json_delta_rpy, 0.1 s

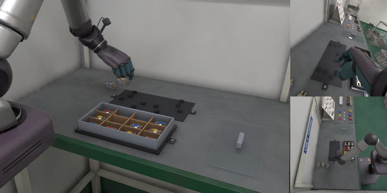R 578 -73 106, 33 -7 -94, -16 -99 2, 18, tips 15 24 124, 15 70 126, 6 43 74, -10 40 66, -21 39 59. Camera -325 -510 501, 84 33 -43, 37 -93 0

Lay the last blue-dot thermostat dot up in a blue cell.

{"arm": {"position": {"x": 15.2, "y": 18.9, "z": -2.3}, "rotation": {"roll": 0.4, "pitch": 0.1, "yaw": -0.5}}}
